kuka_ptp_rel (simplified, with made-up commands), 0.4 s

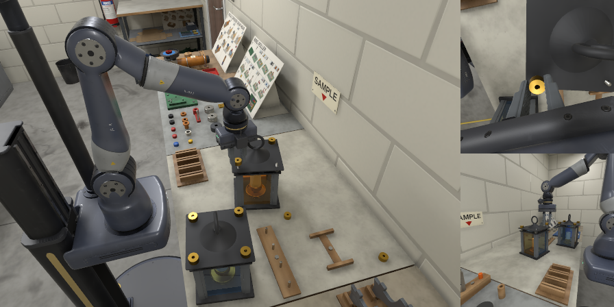R joints 2 14 99 0 66 -99, 418 -12 1065, 0 0 -100, 99 12 0, 24. Torso joints 535. Base. Camera 257 -685 1652, 16 76 -63, 97 -24 -5

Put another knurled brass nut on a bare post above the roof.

PTP_REL {A1 0.02, A2 1.04, A3 1.13, A4 0.00, A5 -2.16, A6 -0.03}
GRIP(0.6)
